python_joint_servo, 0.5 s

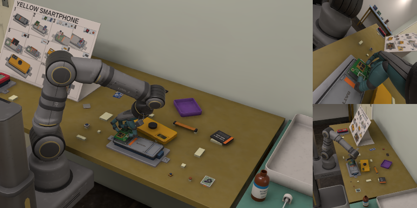R joints 41 5 -8 113 24 91 -144, 278 -154 39, 0 0 -100, 1 100 0, 27, tips 14 13 91, 14 67 91, 5 38 54. Torso joints 384. Base. Camera -825 -854 991, 75 40 -53, 50 -87 6
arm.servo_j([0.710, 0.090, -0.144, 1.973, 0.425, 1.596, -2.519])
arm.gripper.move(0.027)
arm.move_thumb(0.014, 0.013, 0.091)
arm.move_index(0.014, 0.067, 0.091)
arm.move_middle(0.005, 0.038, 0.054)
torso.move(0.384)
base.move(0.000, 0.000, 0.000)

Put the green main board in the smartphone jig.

arm.servo_j([0.707, 0.128, -0.144, 1.944, 0.397, 1.610, -2.509])
arm.gripper.move(0.011)
arm.move_thumb(0.013, 0.016, 0.090)
arm.move_index(0.014, 0.062, 0.090)
